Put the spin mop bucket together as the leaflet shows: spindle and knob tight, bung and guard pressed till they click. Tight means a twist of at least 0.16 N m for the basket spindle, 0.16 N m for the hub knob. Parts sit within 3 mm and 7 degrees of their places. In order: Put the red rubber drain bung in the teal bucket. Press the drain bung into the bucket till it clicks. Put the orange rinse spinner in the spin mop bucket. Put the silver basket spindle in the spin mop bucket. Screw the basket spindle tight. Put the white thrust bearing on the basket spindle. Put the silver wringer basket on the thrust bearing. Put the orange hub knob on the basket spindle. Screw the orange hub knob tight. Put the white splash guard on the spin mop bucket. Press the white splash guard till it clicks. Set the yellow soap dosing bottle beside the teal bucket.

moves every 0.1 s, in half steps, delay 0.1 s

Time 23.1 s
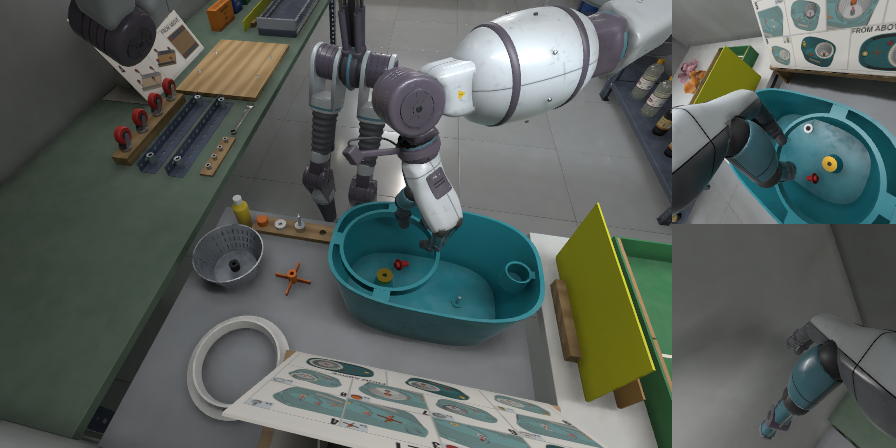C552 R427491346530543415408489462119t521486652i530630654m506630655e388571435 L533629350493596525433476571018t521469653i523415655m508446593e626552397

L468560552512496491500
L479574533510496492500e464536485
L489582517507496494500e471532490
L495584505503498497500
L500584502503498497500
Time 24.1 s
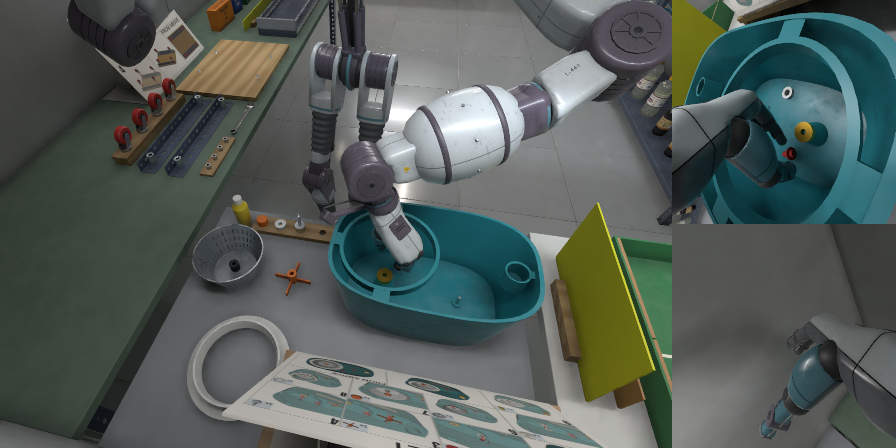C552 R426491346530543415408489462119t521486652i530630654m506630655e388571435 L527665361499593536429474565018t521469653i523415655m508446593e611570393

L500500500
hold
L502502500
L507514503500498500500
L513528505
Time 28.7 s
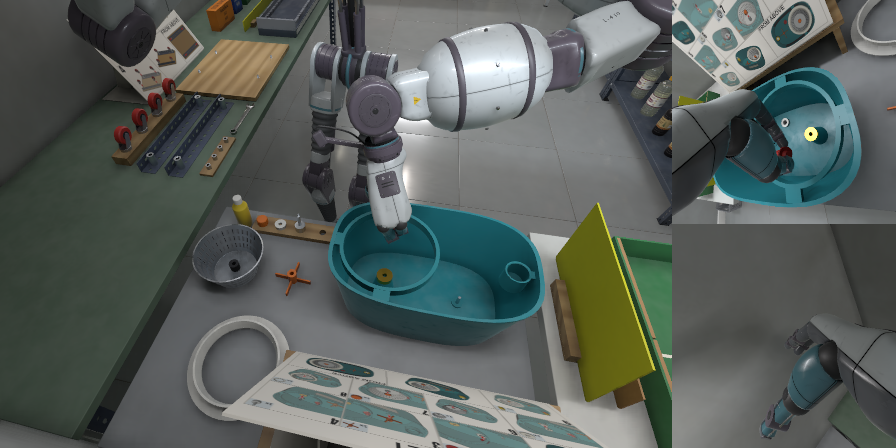C552 R426491346530543415408489462119t521486652i530630654m506630655e388571435 L524636362523593528487475596005t521459653i523423654m509444578e619554393

L470472511502538500500e496482491
L464476512500538500500e492488491
L458482515500538500500e488494490
L454486516500538502500
L449494519502538502500
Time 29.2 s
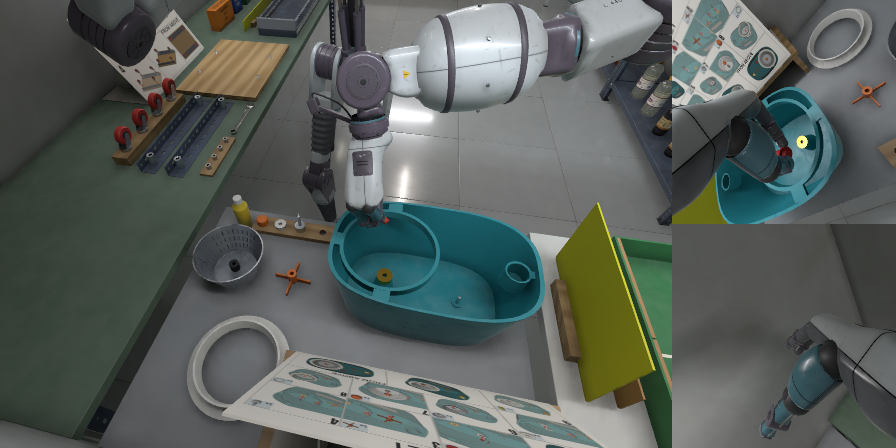C552 R426491346530543415408489462119t521486652i530630654m506630655e388570435 L514630365531593518521474594005t521459653i523423654m509444578e616552390

L447496520502538500500
L445498520500538500500
L443500521500538502500
L447504520500538502500e472502484
L449508519500538502500t503492498e474500483
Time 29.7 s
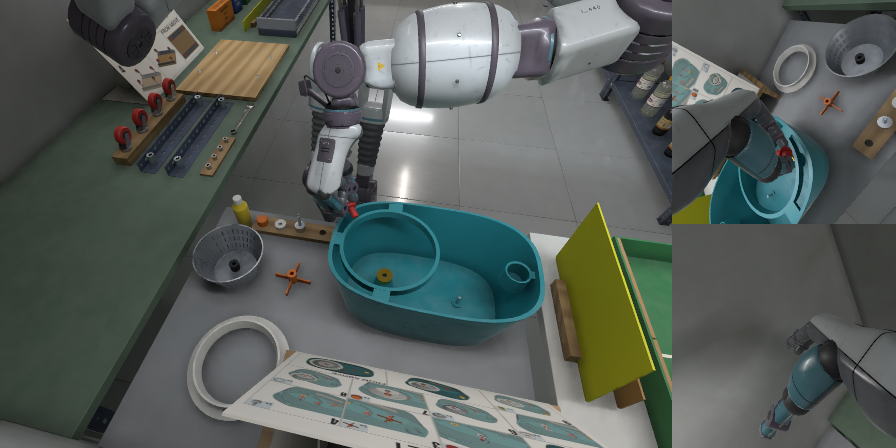C552 R426491346530543415408489462119t521486652i530630654m506630655e388570435 L500630370536593507553474581005t521459653i523423654m509444578e608553386

L455514518500538502500
L458516515500538502500
L466522513500536500500
L468526513500536500500
L472530512500536502500
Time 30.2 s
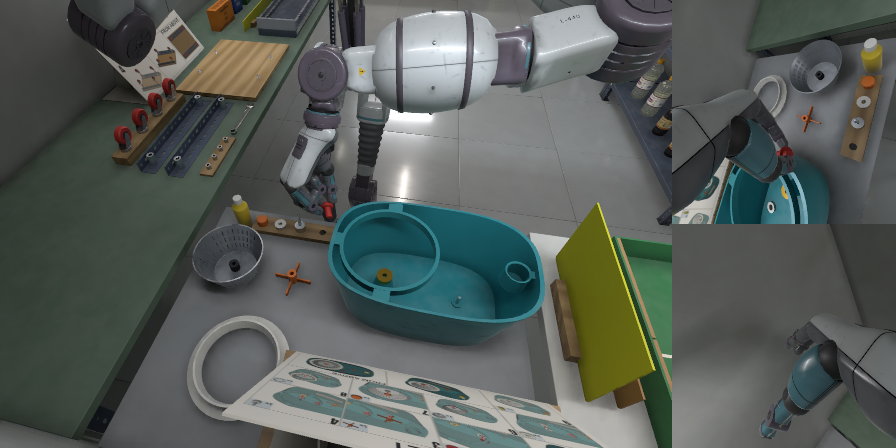C552 R426491346530543415408489462119t521486652i530630654m506630655e388570435 L490634373537593495575474561006t522459653i523423654m509444578e603555383

L477534509500536502500
L482540510502534502500e494504499
L484542510502534502500
L487546507500534500500
L491552506500534500500t500492498i501508498
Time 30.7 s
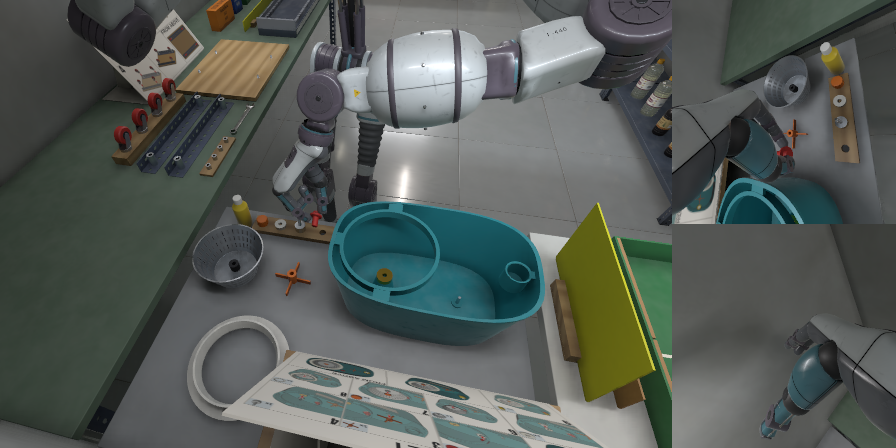C552 R426491346530543415408489462119t521486652i530630654m506630655e388570435 L484645375533593483591473531006t523459653i523423654m509444578e600557383

L495554503500532502500
L498554502500532502500
L502558502500532500500e498506500
L502560502500532500500e494504499
L502560500500532502500e494506499
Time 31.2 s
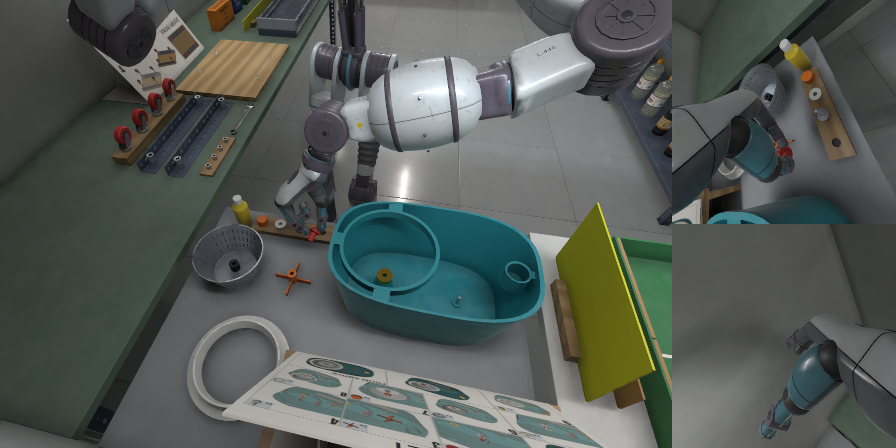C552 R427491346530543415408489462119t521486652i530630654m506630655e388571435 L483659376527593475596473505005t522459653i524423654m509444578e599560383

L500560502502532502500
L503552503502528500500
L502538500500522500500
L502522498500512502500
hold
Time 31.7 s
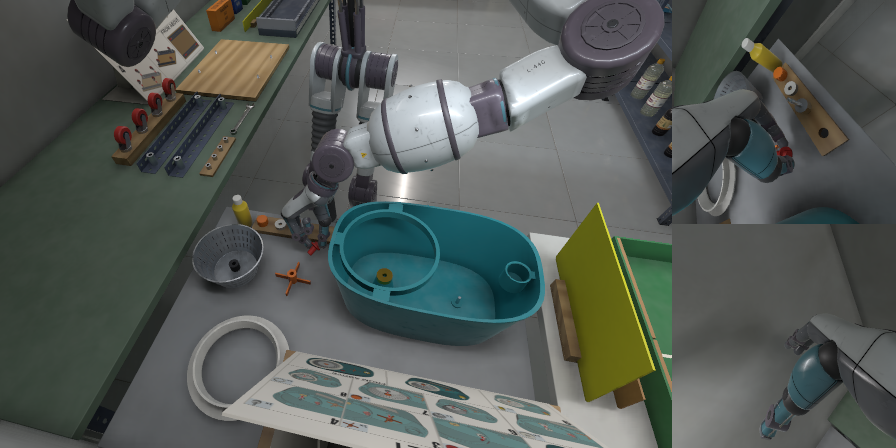C552 R426491346530543415408489462119t521486652i530630654m506630655e388570435 L483672376520593469595474481005t522459653i524423654m509444578e597562382

L500500500500500500500
hold
hold
L500504500
L500508500
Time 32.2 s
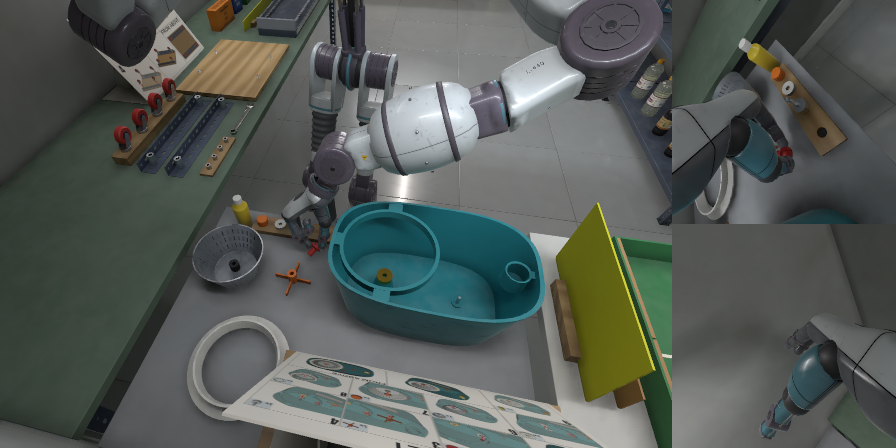C552 R426491346530543415408489462119t521486652i530630654m506630655e388571435 L483673376520593469595474481005t522459653i524423654m509444578e597562382

L500512502
L500512502500502502500
L500510500
L500508500
L498510500
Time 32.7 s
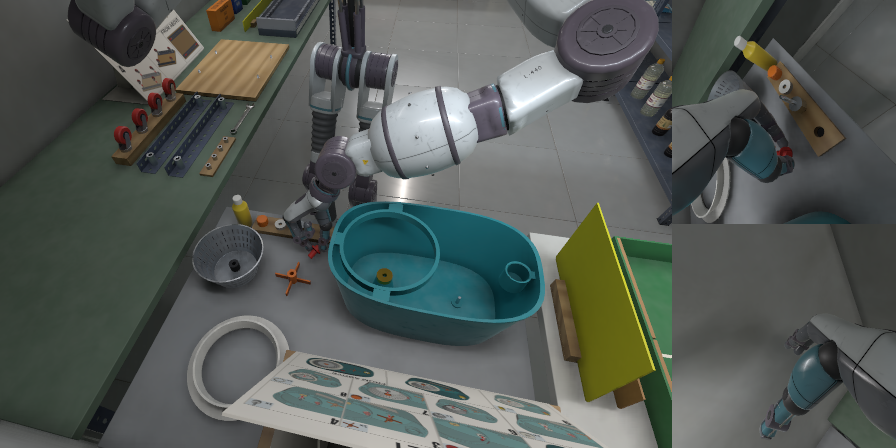C552 R426491346530543415408489462119t521486652i530630654m506630655e388570435 L483676376519593469595474480005t522459653i524423654m509444578e596564383

L498512500
L500510500
L500510500
L500510500
L500508500
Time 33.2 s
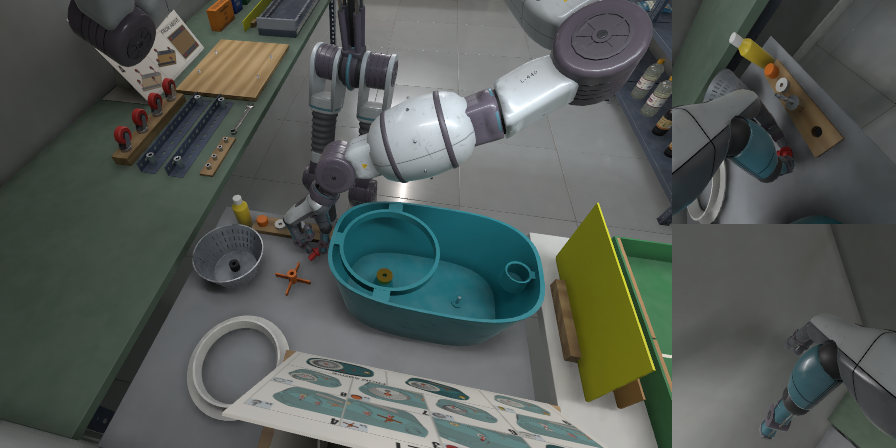C552 R426491346530543415408489462119t521486652i530630654m506630655e388570435 L483678376519593469595475480005t522459653i524423654m509444578e596565383

L500508500
L500508500
L500510500
L500500500
hold
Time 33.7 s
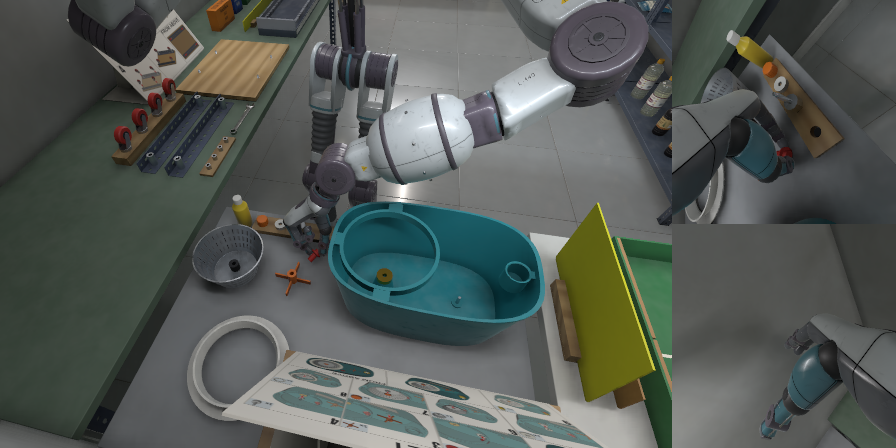C552 R426491346530543415408489462119t521486652i530630654m506630655e388571435 L483679376519593469595475480006t521460653i524424654m509444578e595566383

hold
hold
hold
hold
Lt501496499i500503499
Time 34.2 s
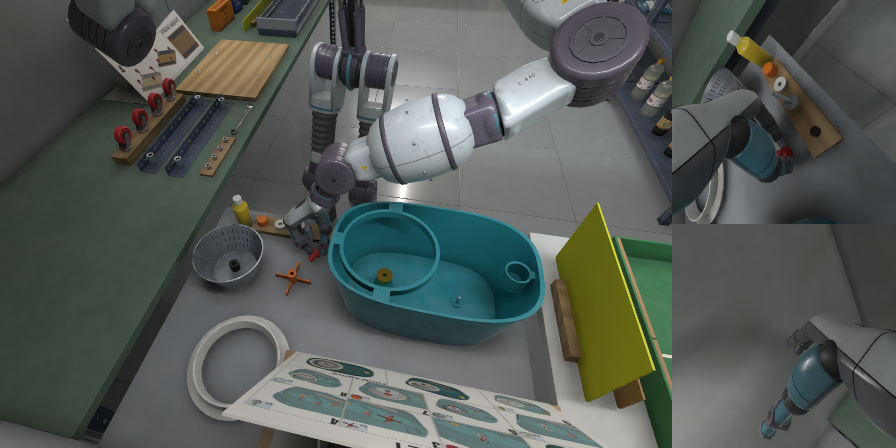C552 R426491346530543415408489462119t521486652i530630654m506630655e388571435 L483679376519593469595475480006t521460653i524424654m509444578e595566383

Lt501500500i500501500
Lt500501500i500499500
hold
Lt500501500i500499500
Li500499500
Lt500505500i499494500m500500501
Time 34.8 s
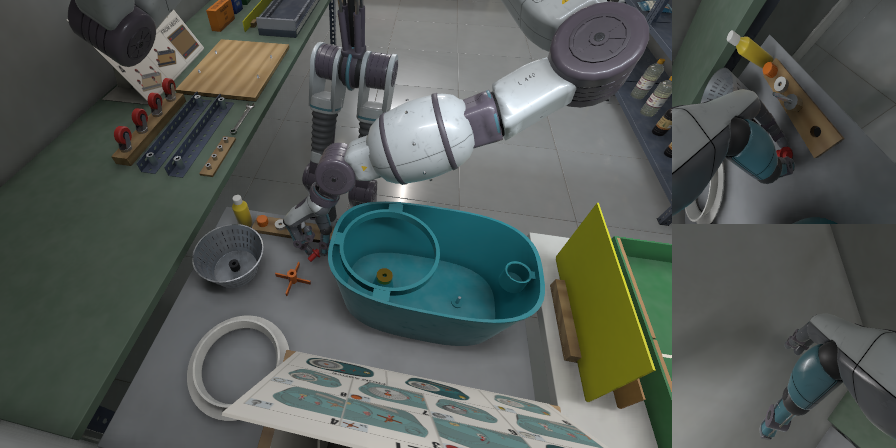C552 R426491346530543415408489462119t521486652i530630654m506630655e388571435 L483679376519593469595475480008t521462653i524422654m509444578e595566383

Lt500509500i498490500m500500502
Li498488500m500501509
Lt500504500i498489501m500500508
Li499491501m500500507
Li499492501
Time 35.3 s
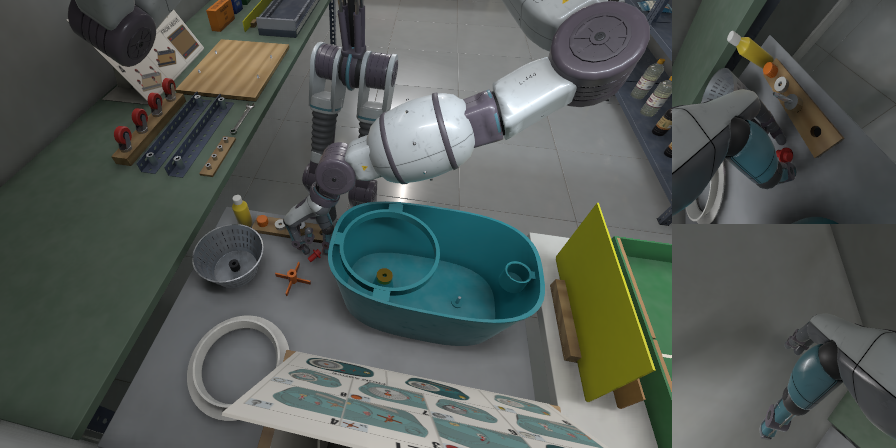C552 R426491346530543415408489462119t521486652i530630654m506630655e388571435 L483679376518593469595475480021t521471653i522414654m509445586e596566383

Lm500500503
L500504500i499493501m500500503
hold
Lm500500503
hold
L497490505t501496500i500499501
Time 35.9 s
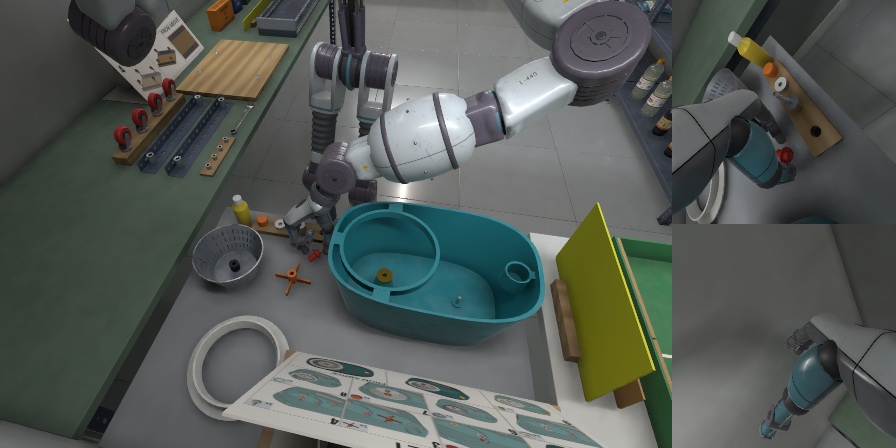C552 R426491346530543415408489462119t521486652i530630654m506630655e388571435 L483679376518593469595475480021t521470653i522412654m509445591e596566383

L492466512t500495500i500502501m500500501
L488450511502502500500t500495500i500506500
L489456506510506498500t500497500i501507500
L491474498519510494500t500501500i500502500
L491490488527514490500t501497499i501505499m500500499
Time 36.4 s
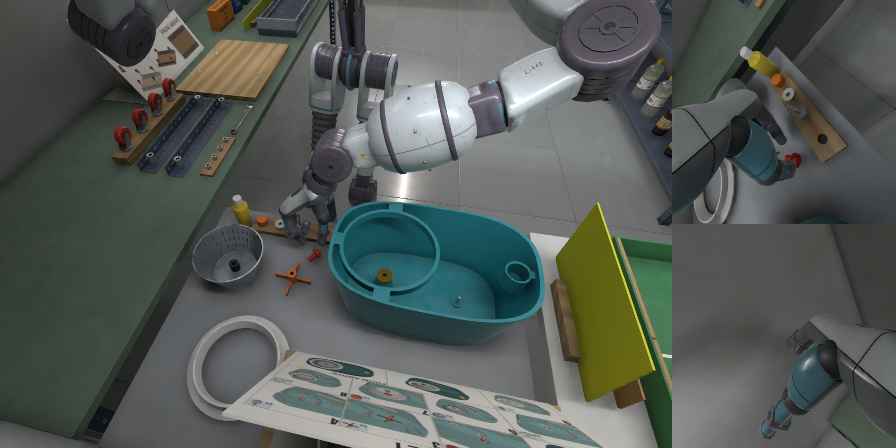C552 R426491346530543415408489462119t521486652i530630654m506630655e388570435 L481670378518594473594475476014t521465653i523416655m509446593e595560381

L489498478530516489500t500499500i500503500m499500500
L489502476532518489500t500499500i500503500m499500500
L487500478534518488500t500497499i501505499m500500498
L488500480534518488500t499500500i500501500m500500501
L488500480534518488500t500501500
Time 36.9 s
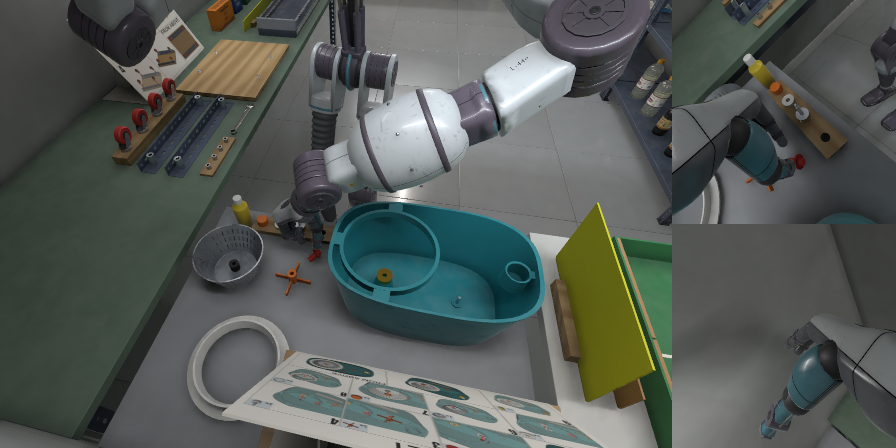C552 R426491345530543415408489462119t521486652i530630654m506630655e388570435 L478669374525597496586476455009t522463653i524421654m508446591e582558375

L488502480534518488500t500502501
L488502480532518489500
L486502481532518489500e421524493
L486504481532518487500e411526497
L485502479530518487500e406530502
